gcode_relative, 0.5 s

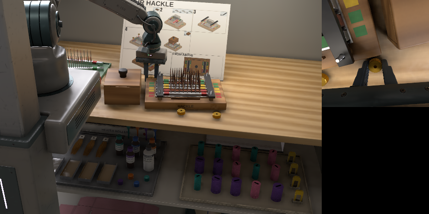R 553 -209 14, -1 0 -100, 1 100 0, 26. Base. Camera -883 -466 716, 86 13 -49, 16 -99 2

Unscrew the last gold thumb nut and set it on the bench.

G91 G1 X-0.1 Y0.1 Z-1.0 A0.0 B0.1 C-0.3 S43.8
